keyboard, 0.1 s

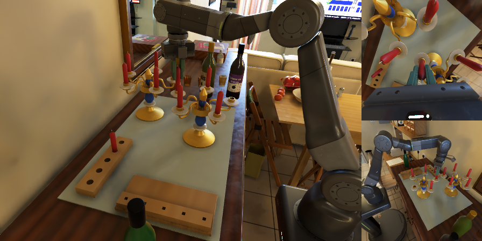R 3 318 798, 3 100 -2, 93 -3 36, 17. Base. Camera 563, 2 54 84, 100 -4 0

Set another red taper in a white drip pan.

> f2 s1 x4
